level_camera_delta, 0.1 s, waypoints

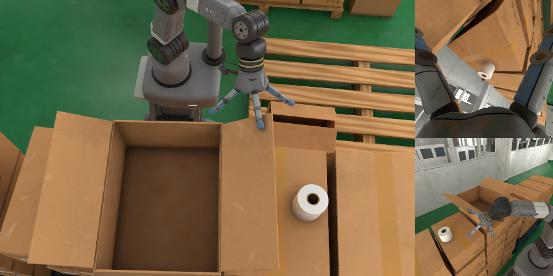R 117 952 496, 7 82 -57, 99 0 13, 126, tips 0 -105 99, 103 0 101, 0 103 101, -105 0 99. Camera 2361, 0 91 41, 100 0 0

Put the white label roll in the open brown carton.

R507511500500500500500t500500500i502500497m500502497r499500499
